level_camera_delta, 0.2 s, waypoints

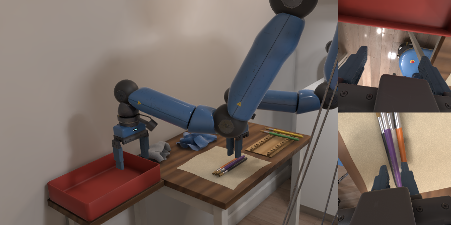R 213 647 1356, 0 100 -1, -72 0 70, 24. L -145 546 1136, 0 100 0, 70 0 72, 94. Base. Camera 702, -2 33 94, 100 5 0

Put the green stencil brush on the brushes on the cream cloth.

R522495520501516500503 L500500500 B500500500
